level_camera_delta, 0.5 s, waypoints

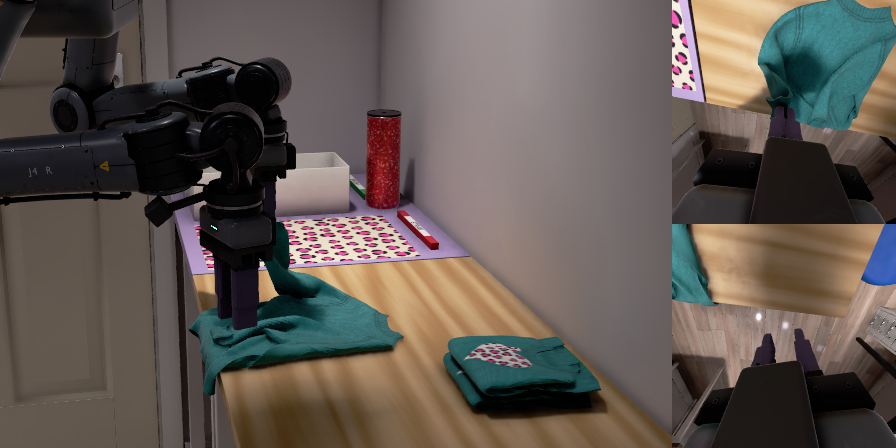R -113 443 1138, 0 100 0, 51 0 -86, 30. L -106 443 1533, 0 100 0, 25 0 -97, 3. Base. Camera 595, 0 28 96, 100 -1 0

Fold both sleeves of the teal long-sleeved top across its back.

R500500500 L512500449501518500497 B500500500
